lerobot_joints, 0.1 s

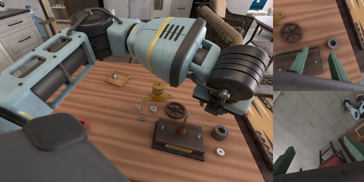R joints 136 34 57 132 64 96 8, 14 -527 1052, 0 0 -100, 0 100 0, 110. L joints 131 22 -94 108 -110 85 90, 539 44 992, 51 1 -86, 3 -100 1, 46. Torso joints 387. Base. Head 40 42. Camera 186 53 1296, 57 47 -67, 64 -77 0
{"right_j1.pos": 136.1, "right_j2.pos": 34.2, "right_j3.pos": 56.7, "right_j4.pos": 132.4, "right_j5.pos": 63.6, "right_j6.pos": 96.3, "right_j7.pos": 7.6, "right_grip.pos": 100, "left_j1.pos": 130.7, "left_j2.pos": 21.6, "left_j3.pos": -94.5, "left_j4.pos": 108.2, "left_j5.pos": -110.0, "left_j6.pos": 85.3, "left_j7.pos": 89.8, "left_grip.pos": 41, "t1.pos": 386.8, "forward.pos": 0.0, "left.pos": 0.0, "turn_left.pos": 0.0, "pan.pos": 39.7, "tilt.pos": 42.0}

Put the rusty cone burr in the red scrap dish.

{"right_j1.pos": 136.1, "right_j2.pos": 34.1, "right_j3.pos": 56.7, "right_j4.pos": 132.4, "right_j5.pos": 63.7, "right_j6.pos": 96.3, "right_j7.pos": 7.6, "right_grip.pos": 100, "left_j1.pos": 131.0, "left_j2.pos": 30.3, "left_j3.pos": -94.1, "left_j4.pos": 119.7, "left_j5.pos": -109.8, "left_j6.pos": 83.7, "left_j7.pos": 85.9, "left_grip.pos": 41, "t1.pos": 386.7, "forward.pos": 0.0, "left.pos": 0.0, "turn_left.pos": 0.0, "pan.pos": 39.6, "tilt.pos": 42.0}
